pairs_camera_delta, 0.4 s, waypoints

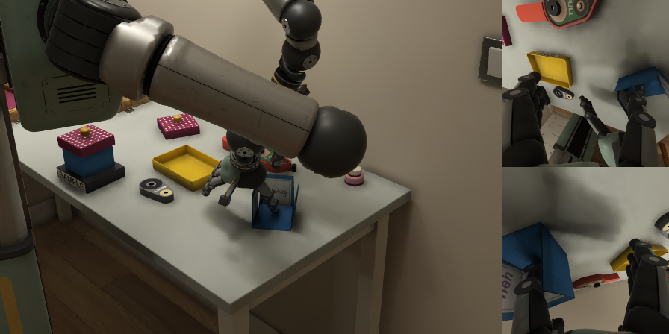R -19 59 1479, -5 50 86, -92 -35 15, 126, tips 0 -76 145, 23 74 147, 0 74 147, -23 74 147. L 13 -60 1501, -37 73 58, 57 67 -47, 126, tips 0 75 145, 23 -74 146, 0 -74 146, -23 -74 147. Base. Camera 807, -2 -88 -48

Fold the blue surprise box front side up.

R: position x=-1 y=-7 z=-2 rotation rx=-1.4 ry=+3.1 rz=-1.5 thumb thumb_x=+0 thumb_y=+1 thumb_z=+1 index index_x=+0 index_y=+0 index_z=+0 middle middle_x=+0 middle_y=+0 middle_z=+0 | L: position x=+0 y=+4 z=+1 rotation rx=+0.0 ry=-0.7 rz=-0.3 thumb thumb_x=+0 thumb_y=+0 thumb_z=+0 index index_x=+0 index_y=+0 index_z=+0 middle middle_x=+0 middle_y=+0 middle_z=+0 ring ring_x=+0 ring_y=+0 ring_z=+0 | base forward=+0 left=+0 turn_left=+0.0
